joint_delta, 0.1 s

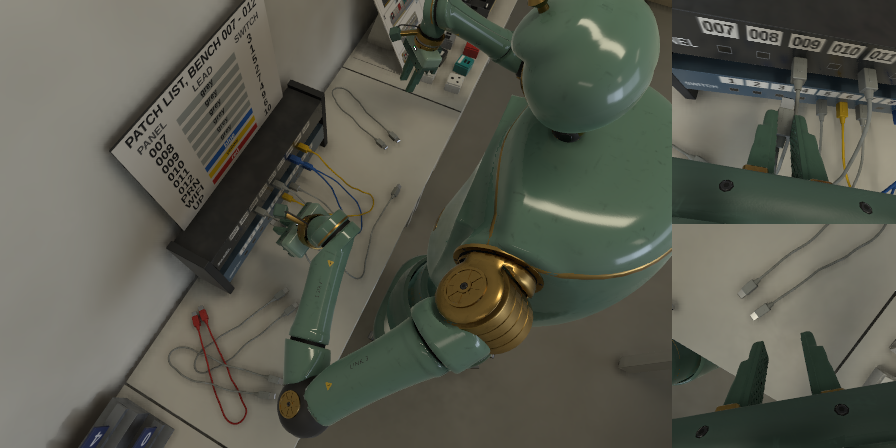R joints 10 47 4 126 113 -137 36, 375 -340 175, 17 18 -97, 70 -71 -1, 33. L joints 51 51 -70 134 46 -98 101, 455 180 177, 71 -6 -71, -9 -100 0, 14. Torso joints 374. Base. Camera 165 437 998, 21 -35 -91, -88 -47 -2

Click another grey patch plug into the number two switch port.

R500499500500499500499500 L461506485426413577498486
